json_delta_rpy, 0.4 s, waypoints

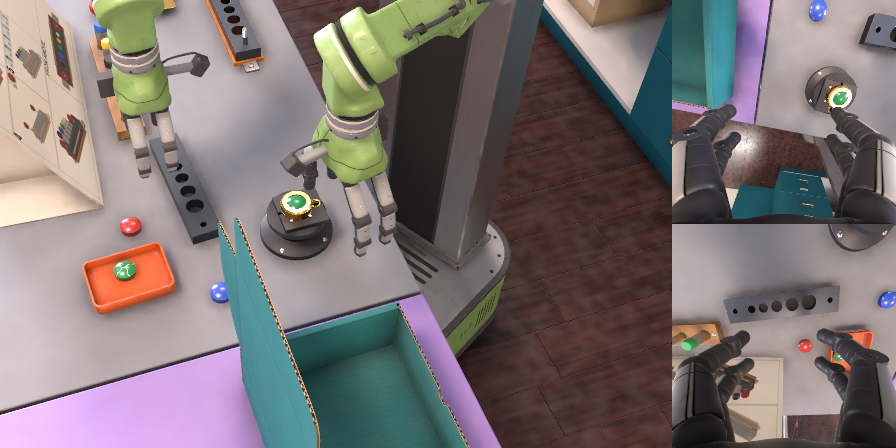R 555 -50 115, 0 0 -100, 50 87 0, 74, tips 18 -45 147, 18 45 147, -18 45 147, -18 -45 146. L 483 241 150, -1 0 -100, -30 -95 0, 106, tips 18 60 147, 18 -62 147, -18 -61 147, -18 62 147. Base. Camera 1096 713 1056, -50 -39 -77, -66 75 4

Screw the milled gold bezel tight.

{"right": {"position": {"x": 0.4, "y": 0.1, "z": -0.2}, "grip": 0.60, "thumb": {"thumb_x": 0.0, "thumb_y": -0.2, "thumb_z": 0.0}, "index": {"index_x": 0.0, "index_y": 0.3, "index_z": 0.0}, "middle": {"middle_x": 0.0, "middle_y": -0.1, "middle_z": -0.1}, "ring": {"ring_x": 0.0, "ring_y": -0.4, "ring_z": 0.0}}, "left": {"position": {"x": 0.5, "y": 0.2, "z": -0.1}, "rotation": {"roll": 0.1, "pitch": 0.0, "yaw": 0.0}, "grip": 0.95, "thumb": {"thumb_x": 0.0, "thumb_y": 7.2, "thumb_z": -0.1}, "index": {"index_x": 0.0, "index_y": -6.3, "index_z": -0.2}, "middle": {"middle_x": 0.0, "middle_y": -6.0, "middle_z": -0.2}, "ring": {"ring_x": 0.0, "ring_y": 5.5, "ring_z": -0.2}}, "base": {"forward": 0.0, "left": -0.1, "turn_left": 0.0}}
